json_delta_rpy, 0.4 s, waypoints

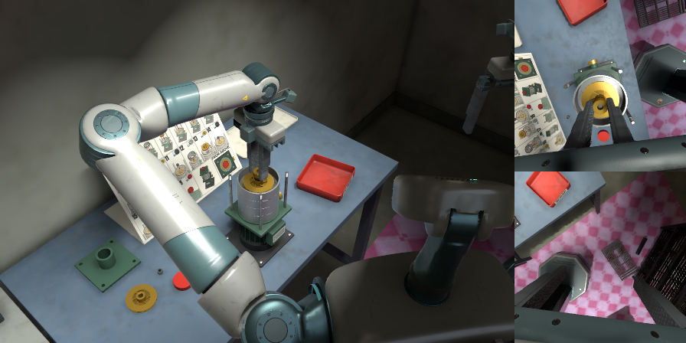R 455 -345 418, 1 0 -100, 0 -100 0, 128. L 533 194 269, 0 0 -100, -83 -55 0, 25. Base. Camera -313 318 1088, 71 -10 -69, -14 -99 0

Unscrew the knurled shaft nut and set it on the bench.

{"right": {"position": {"x": 0.3, "y": -0.3, "z": -0.1}, "rotation": {"roll": 0.0, "pitch": 0.4, "yaw": 0.0}}, "left": {"position": {"x": 0.4, "y": 0.6, "z": 0.0}, "rotation": {"roll": -0.8, "pitch": 0.1, "yaw": 69.0}, "grip": 0.00}, "base": {"forward": 0.0, "left": -0.2, "turn_left": -0.1}}
